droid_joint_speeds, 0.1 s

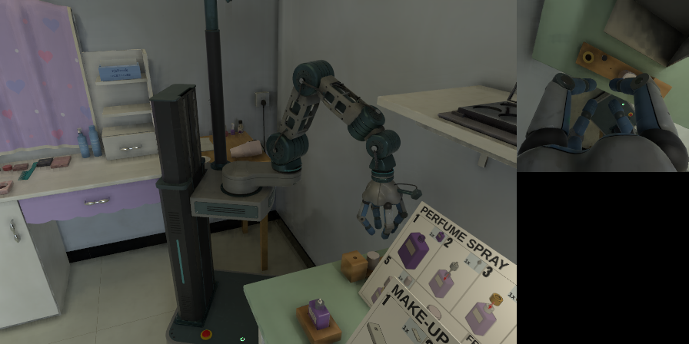R joints -7 44 13 113 1 45 132, 528 -217 107, 11 -10 -99, -98 -17 -9, 37, tips 0 -28 157, 28 0 158, 0 28 158, -28 0 158. Torso joints 530. Base. Camera 306 -1122 731, -14 88 -45, 99 16 -1

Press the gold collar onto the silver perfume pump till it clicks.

[0.17, -0.38, 0.55, -0.69, 0.00, 0.48, -0.06, 0.77, 0.000, 0.000, 0.000, 0.000, 0.000, 0.000, 0.000, 0.000, 0.000, 0.000, 0.000, 0.000, 0.000, 0.000, 0.000, 0.00]
